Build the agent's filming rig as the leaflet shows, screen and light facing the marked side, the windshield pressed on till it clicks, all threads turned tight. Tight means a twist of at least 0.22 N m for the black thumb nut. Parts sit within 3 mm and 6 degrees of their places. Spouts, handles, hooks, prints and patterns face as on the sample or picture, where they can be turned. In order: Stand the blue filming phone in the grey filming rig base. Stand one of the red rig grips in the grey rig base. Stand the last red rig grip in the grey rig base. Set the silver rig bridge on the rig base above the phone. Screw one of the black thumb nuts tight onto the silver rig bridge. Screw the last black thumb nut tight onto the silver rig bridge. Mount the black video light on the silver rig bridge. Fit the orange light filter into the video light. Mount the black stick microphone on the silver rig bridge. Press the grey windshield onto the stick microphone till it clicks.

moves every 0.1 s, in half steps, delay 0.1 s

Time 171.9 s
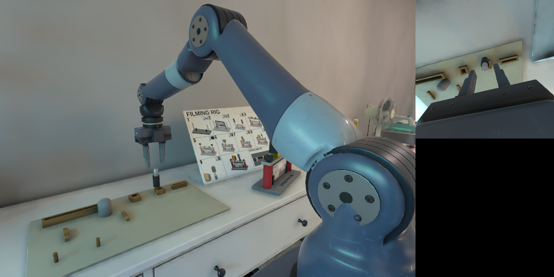C512 R456562435500600500579500562042e507472375

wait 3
R504496499
hold
hold
R503500500
hold
R501500499
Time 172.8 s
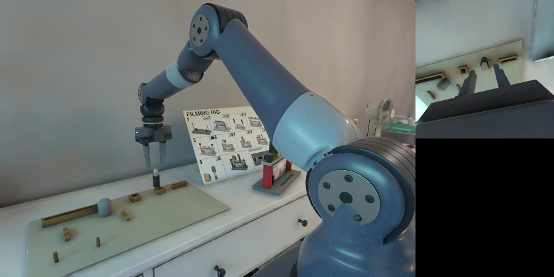C512 R456562436500600500579500562042e507472375

R502510496
R502524496
R501538499
R501546499
R501546499
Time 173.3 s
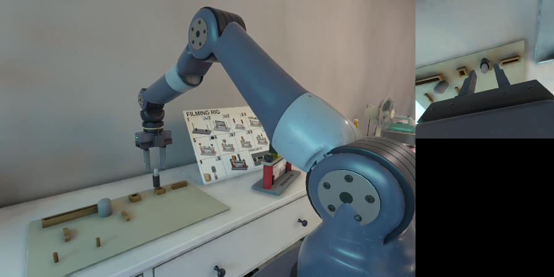C512 R456568435500600500579500562042e506475376

R501538499
R501528499
R501518499
R503508500
hold
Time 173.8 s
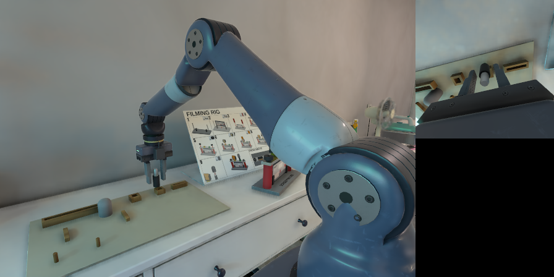C512 R456577435500600500579500562042e504478378

hold
R501498499500500500470
hold
hold
hold
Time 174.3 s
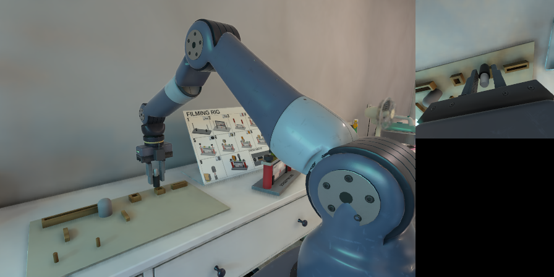C512 R456577435500600500579500562027e504478378

hold
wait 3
R501480499
R504462499
R520446504500498500500
R541442509
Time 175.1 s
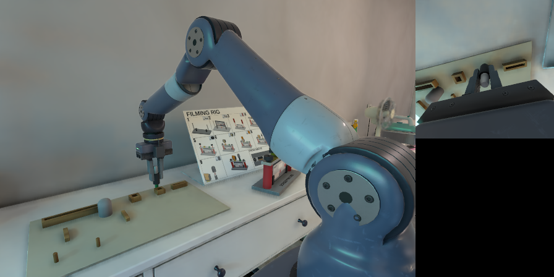C512 R456573435500600500579500562022e505476377

R570446517500496500500
R593456521500494500500
R604462524500494500500
R605466525500494500500
R606470527500494500500
